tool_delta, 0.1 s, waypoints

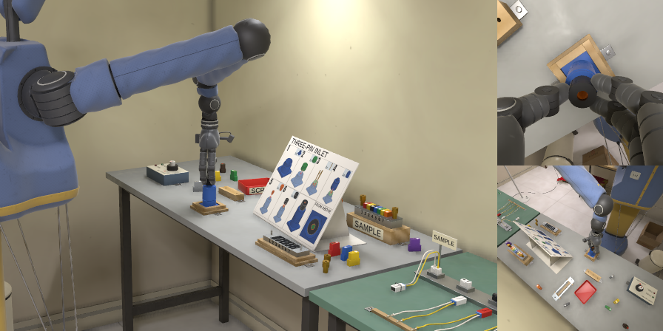R -127 741 2706, 0 100 0, -11 0 -99, 22, tips 0 -22 176, 15 22 177, -15 22 177. Camera 859, 0 25 97, 100 -1 0

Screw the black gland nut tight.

R500499502500500548486t500519492i500484494m500485495
